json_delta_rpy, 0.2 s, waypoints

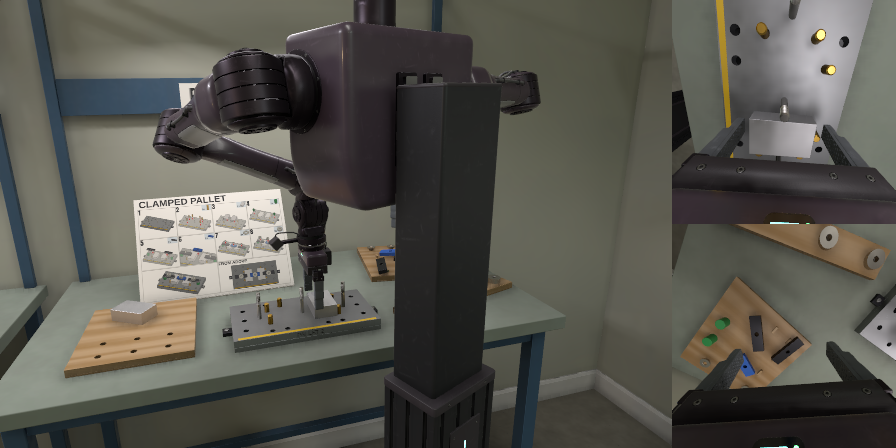R 333 -383 189, 0 0 -100, -28 96 0, 110. L 296 -24 70, 0 0 -100, 93 -37 0, 102. Base. Camera -537 547 525, 76 -59 -27, -62 -79 -2

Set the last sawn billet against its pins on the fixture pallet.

{"right": {"position": {"x": 0.2, "y": -0.1, "z": -0.1}, "rotation": {"roll": 0.2, "pitch": 0.3, "yaw": -0.1}}, "left": {"position": {"x": 68.0, "y": 86.5, "z": 50.0}, "rotation": {"roll": 0.1, "pitch": 0.0, "yaw": 16.8}, "grip": 1.00}, "base": {"forward": -0.4, "left": 0.0, "turn_left": 0.0}}
